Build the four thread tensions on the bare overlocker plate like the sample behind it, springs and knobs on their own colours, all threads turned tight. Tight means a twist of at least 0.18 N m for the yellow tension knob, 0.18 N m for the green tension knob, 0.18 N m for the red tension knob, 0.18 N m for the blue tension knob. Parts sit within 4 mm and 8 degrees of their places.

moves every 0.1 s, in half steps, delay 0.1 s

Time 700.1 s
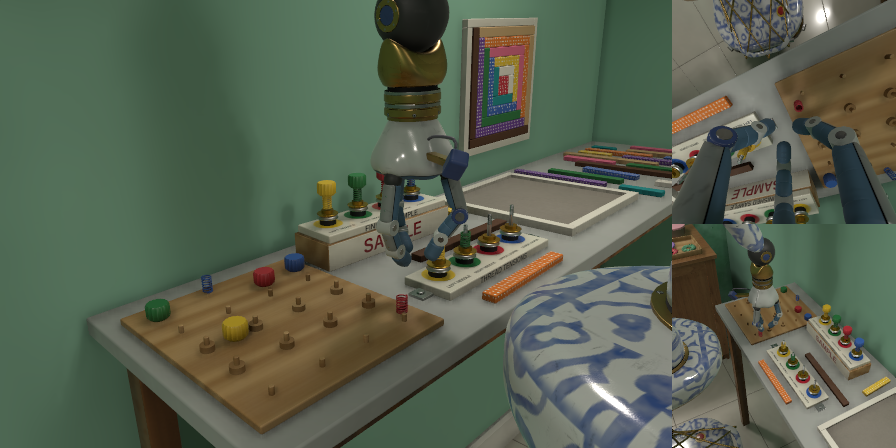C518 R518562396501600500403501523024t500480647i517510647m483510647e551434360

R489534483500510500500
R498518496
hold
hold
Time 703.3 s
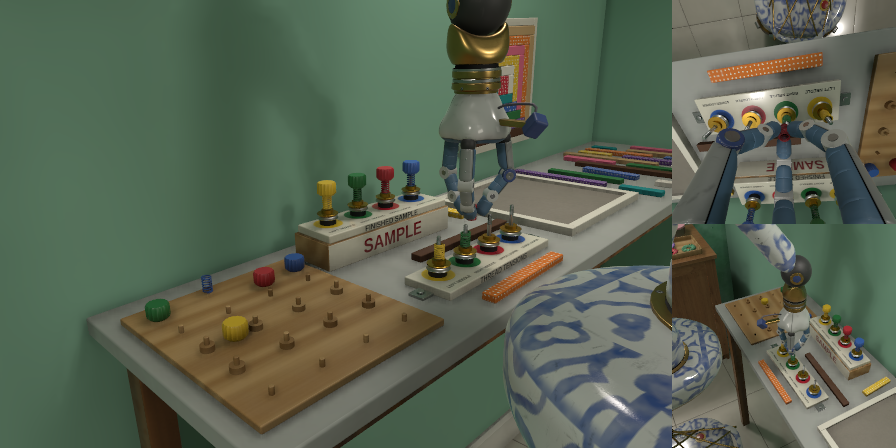C518 R545556430500600499401500488009t500487646i511506647m489506647e561435374

R539500550501482498500
R523500527501488498500
R509500511
hold
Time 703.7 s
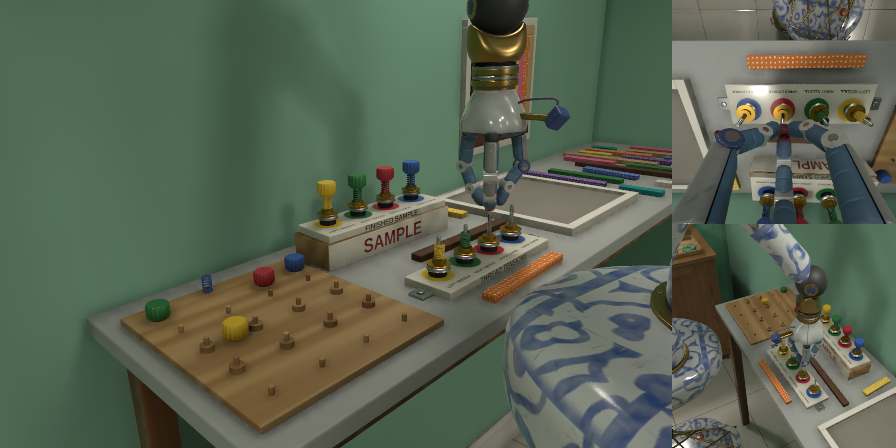C518 R553556439501600499403500476009t500487646i511506647m489506647e563438380

hold
hold
hold
R500502500
R500506500
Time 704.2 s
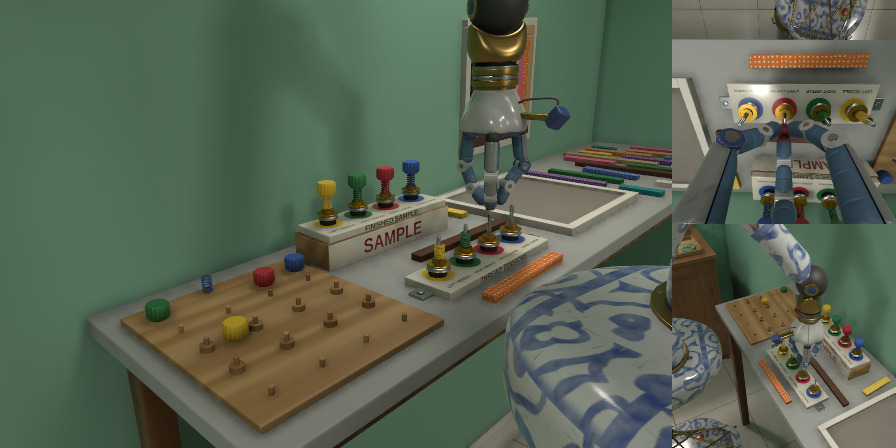C518 R553556439501600500403501476009t500487646i511506647m489506647e563438381

R500508500
R498506499
R500504500
R500504500
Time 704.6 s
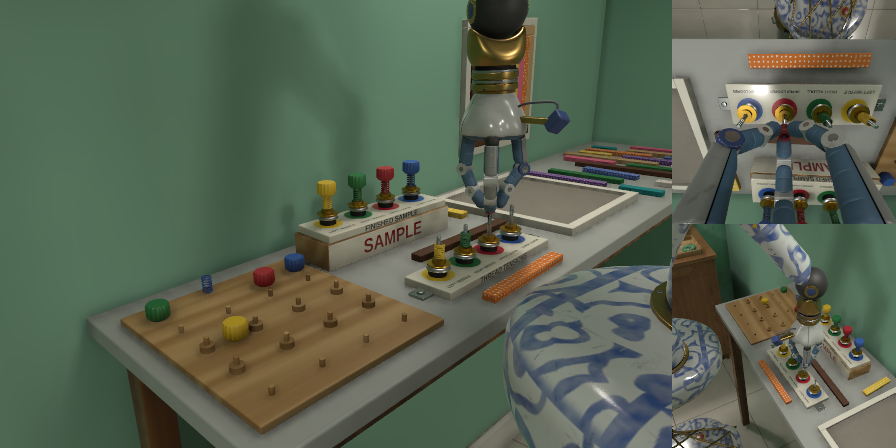C518 R553557439501600500403501476009t500487646i511506647m489506647e562438381

R500506500
hold
R500502500
hold
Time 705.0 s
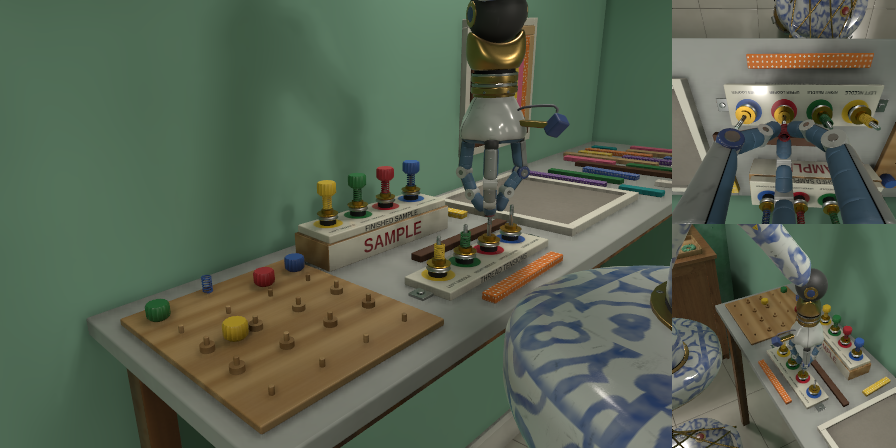C518 R552558439501600500403501476009t500487646i511506647m489506647e562439382

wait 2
R500508500
R500516500
R500524500
R500526500
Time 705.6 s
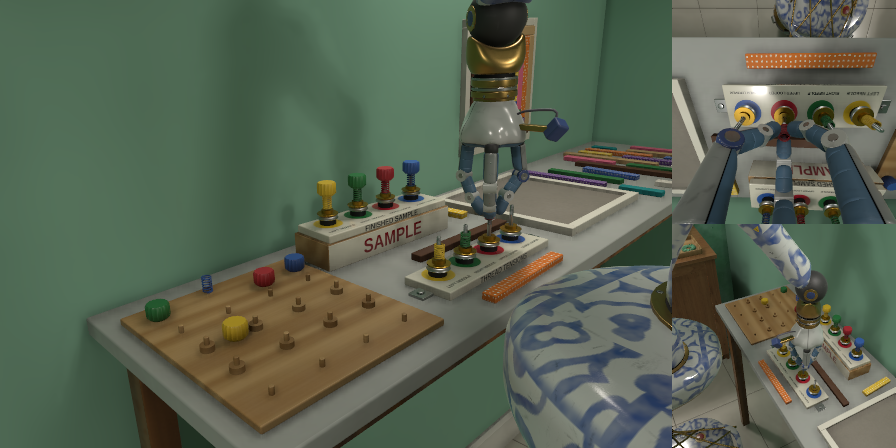C518 R552560439501600500403501476009t500487646i511506647m489506647e562439383

R500524500i495496497m507497496e489510512
R500516500t500503499i496497498m505498497e491508506
R501510498t500501499i499499499m502499499e495504504
Rt500499500i500501500m499500501e499502502
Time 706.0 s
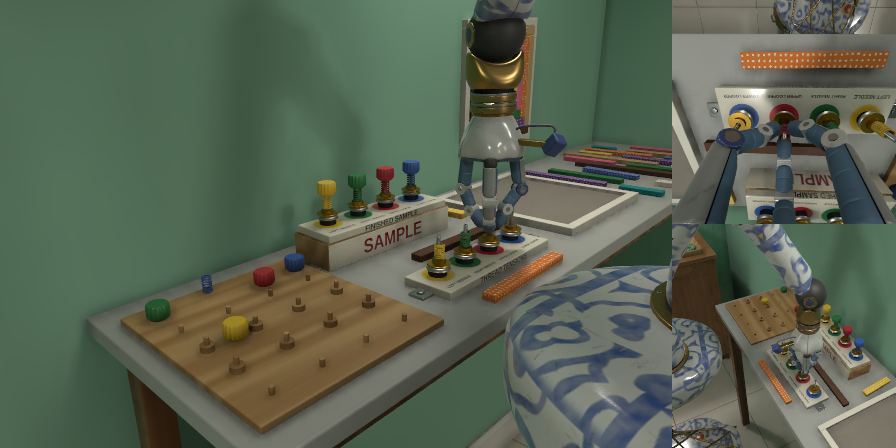C518 R552564440501600500403501476009t500487646i512506647m489506646e560441386

R500502500t500499500i501501500m498501501
Rt500498500i501501500m498501500
Rt500497500i502501500m498501500
Rt500495500i504503500m495503500
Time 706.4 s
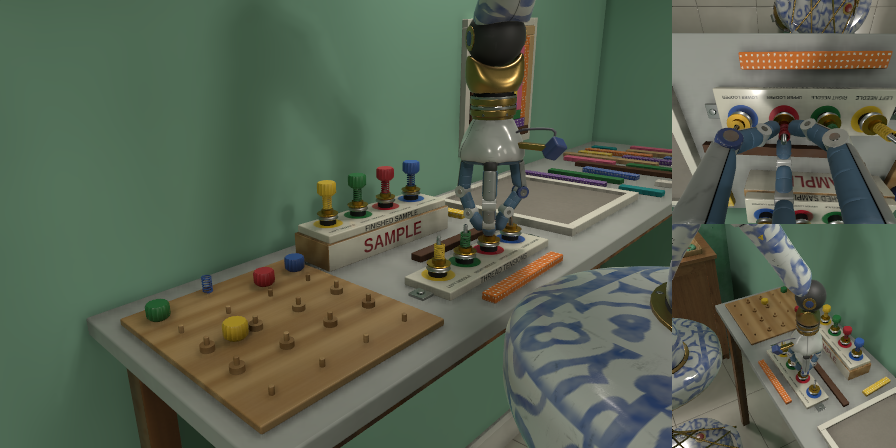C518 R552565439501600500403501476013t500485647i513507647m487507647e560442386

hold
hold
R500488500t500499500
R500474500500498500500
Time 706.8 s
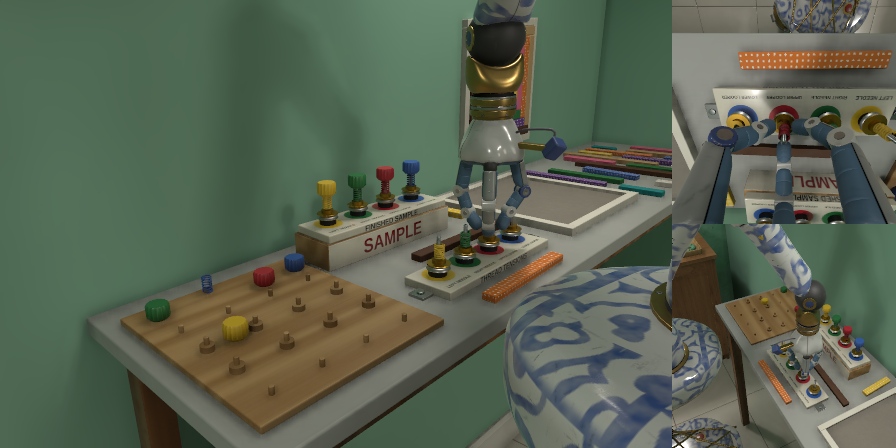C518 R552565439501600500403501476023t500481647i517510647m483510647e560442386

R492460497m500500499
R480456494500496500500
R454468486500492500500
R427486480500490500500
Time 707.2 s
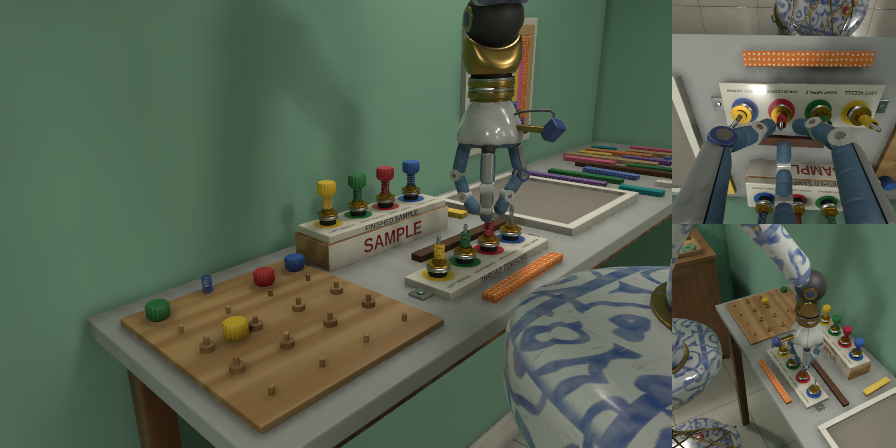C518 R551558439501600500403501475023t500480647i517510647m483510647e561439381

R408498475500488500500
R402500471500488500500
R400500470499488502500
R399500471499488502500
